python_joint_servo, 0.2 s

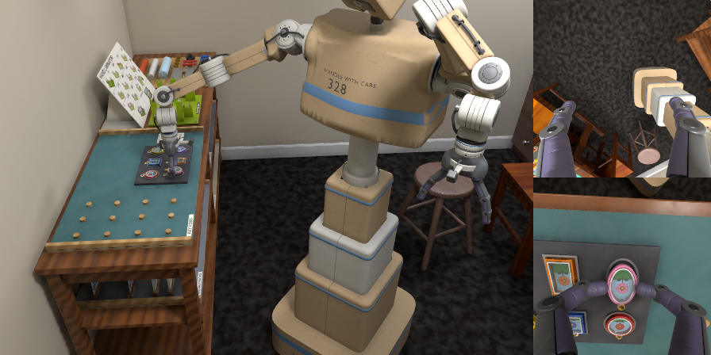R joints 35 56 -30 30 -69 -21 5, 291 -631 38, 0 0 -100, 77 64 0, 33, tips 0 -25 130, 0 24 130. L joints 141 -14 131 110 49 38 -93, 358 387 385, 0 0 -100, 0 -100 0, 126, tips 0 75 146, 0 -74 147. Torso joints 634. Base. Camera 1285 558 1070, -65 -49 -58, -59 80 -1
right.servo_j([0.603, 0.974, -0.517, 0.519, -1.206, -0.371, 0.081])
right.gripper.move(0.033)
right.move_thumb(0.000, -0.025, 0.130)
right.move_index(0.000, 0.024, 0.130)
left.servo_j([2.469, -0.238, 2.279, 1.923, 0.859, 0.667, -1.615])
left.gripper.move(0.126)
left.move_thumb(0.000, 0.075, 0.146)
left.move_index(0.000, -0.074, 0.147)
torso.move(0.634)
base.move(0.000, 0.000, 0.000)

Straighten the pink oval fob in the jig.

right.servo_j([0.590, 0.978, -0.511, 0.539, -1.209, -0.371, 0.094])
right.gripper.move(0.018)
right.move_thumb(0.000, -0.022, 0.128)
right.move_index(0.000, 0.019, 0.128)
